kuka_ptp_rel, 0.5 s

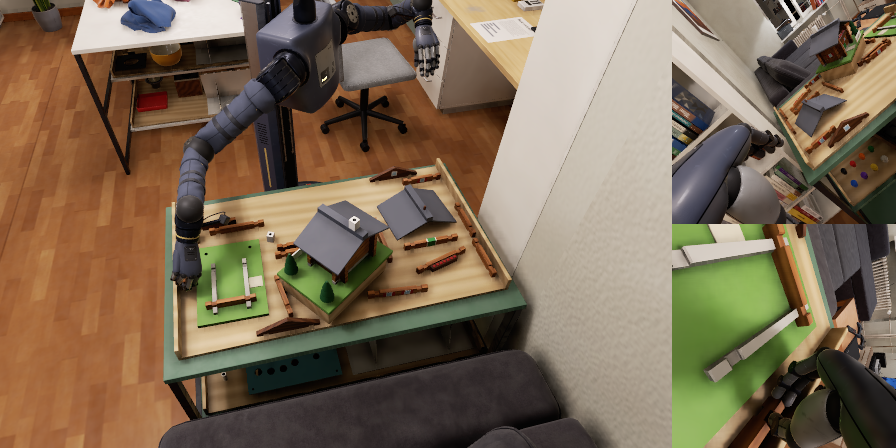R joints -47 32 76 93 38 -73 -22, 36 -766 39, -46 -18 -87, 71 -66 -24, 13, tips 15 32 123, 24 61 125, 6 60 125, -10 40 65, -21 39 59. L joints 30 66 -6 135 99 -71 -6, 389 191 275, 13 -22 -97, -48 84 -26, 96, tips 15 12 123, 21 -106 124, 4 -106 125, -13 -107 122, -28 -104 102. Torso joints 614. Base. Camera 761 -1304 1144, -28 61 -74, 91 42 -1

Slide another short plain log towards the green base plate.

R: PTP_REL {A1 2.77, A2 6.22, A3 -2.38, A4 -7.76, A5 -0.44, A6 1.39, A7 -0.11}
R: GRIP(8.8)
R: SET_thumb({thumb_x 0.3, thumb_y -0.7, thumb_z 1.4})
R: SET_ring({ring_x 0.1, ring_y -0.1, ring_z -2.4})
R: SET_little({little_x 0.4, little_y 1.1, little_z -2.5})
